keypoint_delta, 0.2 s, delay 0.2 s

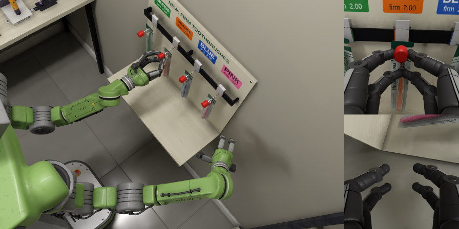R 304 1130 357, 27 64 72, 23 -77 60, 36, tips 18 -26 147, 18 26 146, -18 26 147, -18 -26 147. L 57 1071 692, 75 -5 66, 66 0 -75, 14, tips 19 14 144, 18 -16 146, -18 -3 145, -18 6 145. Base. Camera 1389, 9 92 39, 100 -10 0

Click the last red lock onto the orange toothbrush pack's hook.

R498498498501497504498504498t500500500i500500500m500500500r500499500 L496499497491502509509502489t499466478i500549463m500544459r500455459
